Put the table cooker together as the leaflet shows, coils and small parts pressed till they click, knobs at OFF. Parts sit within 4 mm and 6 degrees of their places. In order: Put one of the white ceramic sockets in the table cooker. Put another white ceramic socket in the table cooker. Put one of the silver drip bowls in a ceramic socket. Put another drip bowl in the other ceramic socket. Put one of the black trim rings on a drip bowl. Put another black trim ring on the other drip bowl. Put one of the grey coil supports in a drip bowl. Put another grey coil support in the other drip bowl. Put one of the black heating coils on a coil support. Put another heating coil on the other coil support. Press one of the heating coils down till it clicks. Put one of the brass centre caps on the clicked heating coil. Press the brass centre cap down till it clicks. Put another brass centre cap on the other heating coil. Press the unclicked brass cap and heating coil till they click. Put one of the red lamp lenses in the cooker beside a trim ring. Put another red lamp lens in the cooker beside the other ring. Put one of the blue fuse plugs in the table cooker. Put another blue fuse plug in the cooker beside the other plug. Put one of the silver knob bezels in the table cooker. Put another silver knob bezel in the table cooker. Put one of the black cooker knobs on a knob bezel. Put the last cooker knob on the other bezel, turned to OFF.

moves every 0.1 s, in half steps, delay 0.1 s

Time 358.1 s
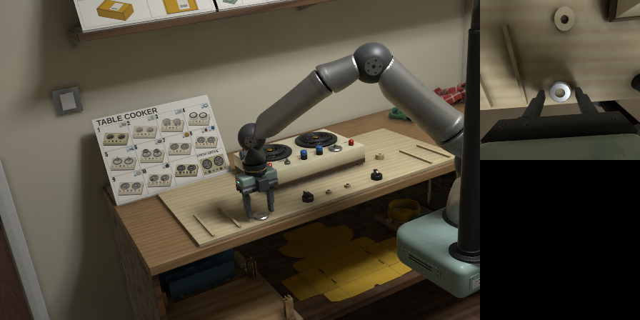C521 R494672568500600500590500543060e573569557

hold
hold
R500500500500500500460
R500500500500500500460
R500500500500500500460
R500500500500500500490
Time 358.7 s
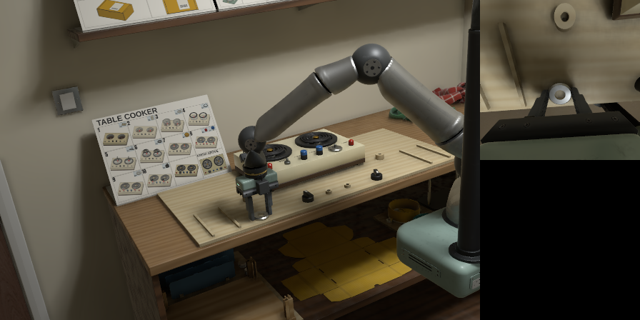C521 R494672568500600500590500543046e572569557

R500500500500500500490
R500500500500500500490
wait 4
R502482506
R506466515
R518454538
R531452563
R538452579
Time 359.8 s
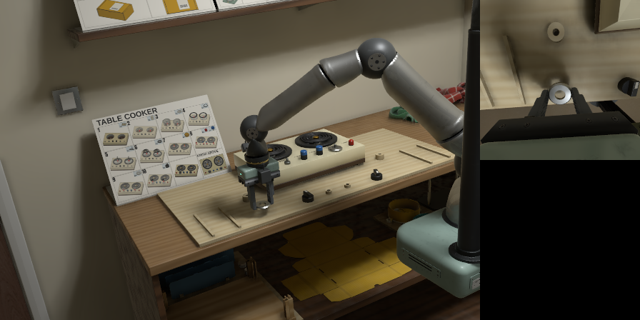C521 R499663577500600501590500543046e578564560

R541454585
R540458589
R540460589
R540462589
R542462588
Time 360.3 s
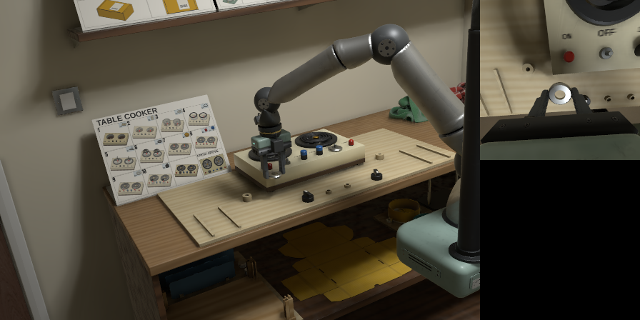C521 R510651601500600500590500543046e588559568

R542466587
R539472581
R529484562
R518496542
R509500520
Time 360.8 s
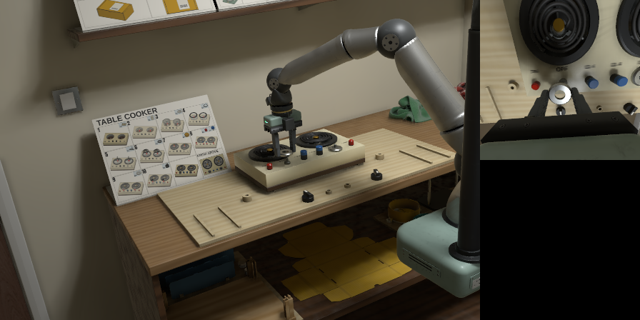C521 R519645619500600500590500543046e592558573

hold
hold
hold
hold
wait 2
R499516503
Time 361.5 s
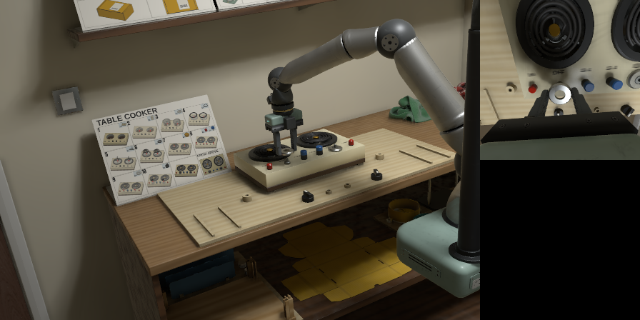C521 R520645621500600500590500543046e593558574

R499530503
R499532503
R500528500
R500526500
R500522500
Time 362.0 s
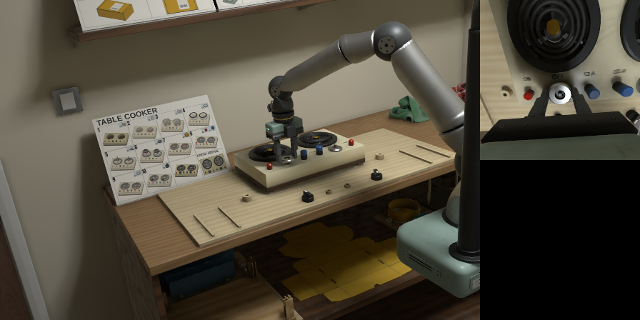C521 R520653621500600500590500543046e590560576

R500512500
R500504500
hold
hold
R500500500500500500511
hold
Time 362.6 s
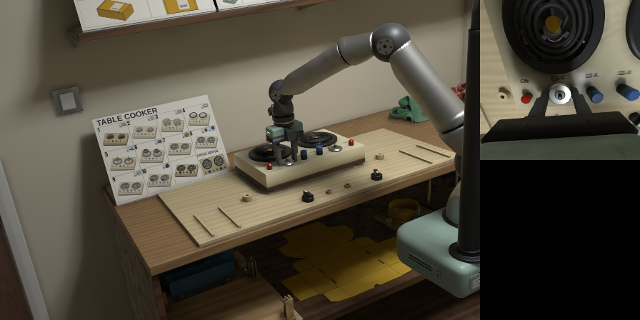C521 R520655621500600500590500543057e590560576

hold
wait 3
R500486500
R502472495
R511470469
R519480444500500500492
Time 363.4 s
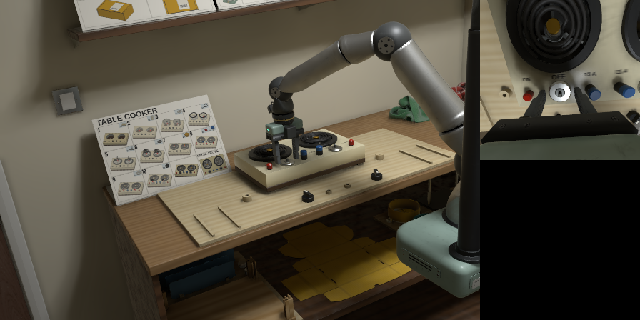C521 R520651620500600500590500543057e592558574

R525492426
R528504418
R531514415
R530520418
R526532428
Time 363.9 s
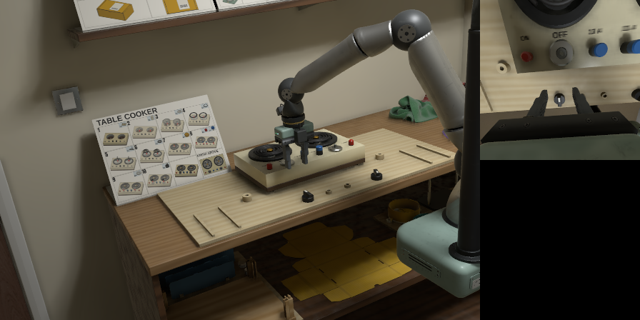C521 R528651598500600501590500543049e601551563

R520540441
R513538464
R504532485
R501518497
R502506499
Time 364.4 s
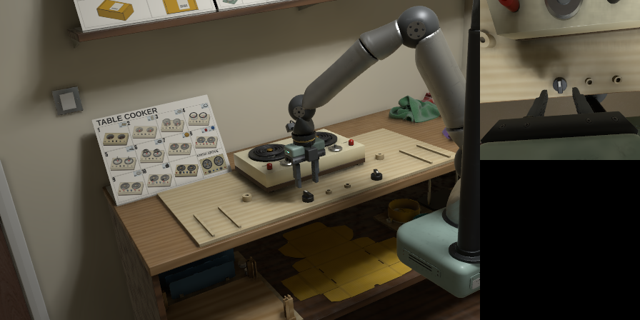C521 R531661587500600501590500543049e601551561

hold
hold
hold
R499514503500498500500
R499528503500496500500
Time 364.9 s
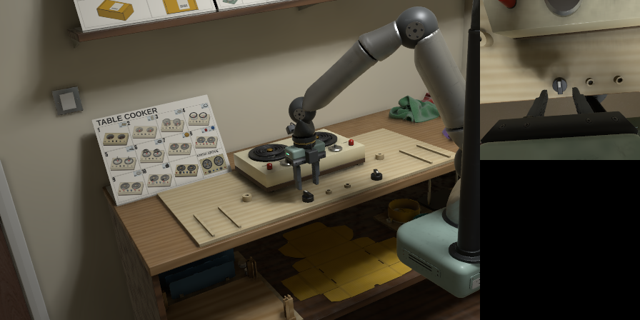C521 R531662587500600501590500544049e600551562

R499536503
R500534500
R500532500
R500526500
R500516500
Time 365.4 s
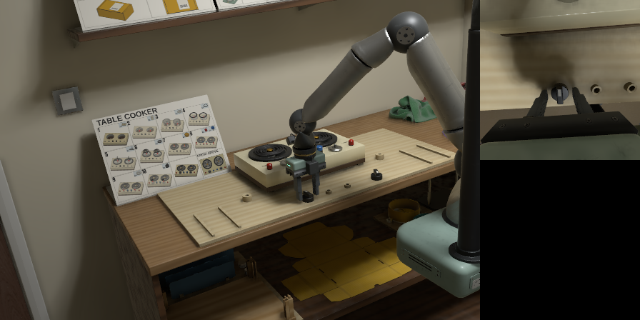C521 R531671588500600500590500545049e596554564

hold
hold
R500500500500500500460
R500500500500500500460
R500500500500500500465
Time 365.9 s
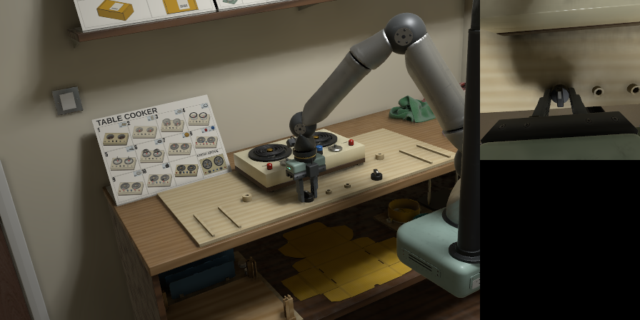C521 R531672588500600500590500545035e595554564

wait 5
R501484502
R499468507
R491454525
R484446544
R480442559
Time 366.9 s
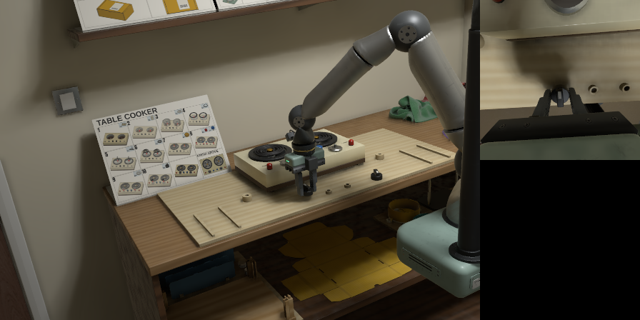C521 R530664591500600500589500545035e598552564

R475442569
R473446575
R474448572
R475454569
R477460564
